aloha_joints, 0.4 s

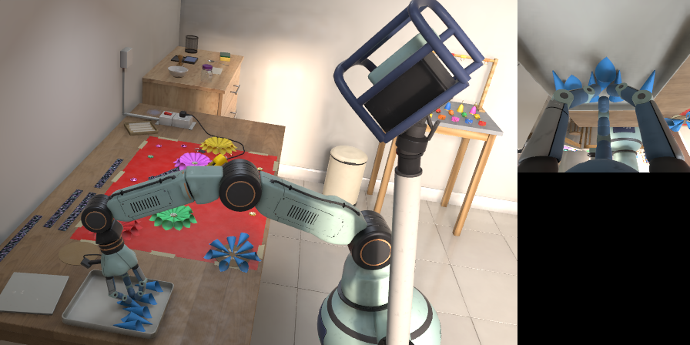R joints -10 53 50 2 85 131, 551 123 790, -34 1 -94, -49 -86 17, 11, tips 0 -14 146, 11 7 147, -12 7 146. Torso joints 158. Base. Camera 218 1137 1722, 4 -89 -45, -99 -11 13
[-0.182, 0.927, 0.872, 0.038, 1.488, 2.289, 0.08, 0.000, -0.014, 0.146, 0.011, 0.007, 0.147, -0.012, 0.007, 0.146, 0.158, 0.000, 0.000, 0.000]

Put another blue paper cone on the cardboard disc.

[-0.173, 0.741, 1.190, 0.017, 1.295, 2.258, 0.27, 0.000, -0.027, 0.146, 0.024, 0.014, 0.147, -0.023, 0.013, 0.147, 0.158, 0.000, 0.000, 0.000]
